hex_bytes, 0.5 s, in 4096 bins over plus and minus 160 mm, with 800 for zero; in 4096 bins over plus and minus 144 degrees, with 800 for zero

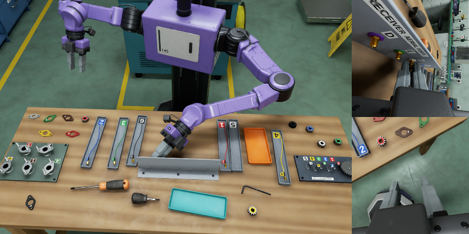R -404 797 900, -13 93 -35, -94 0 34, 38. L -71 909 546, -67 41 -62, -53 -84 2, 8. Base. Camera 950, 0 78 63, 100 0 0

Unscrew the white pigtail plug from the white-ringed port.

80080080080080080098B80980680292B8028FDC2B800800800
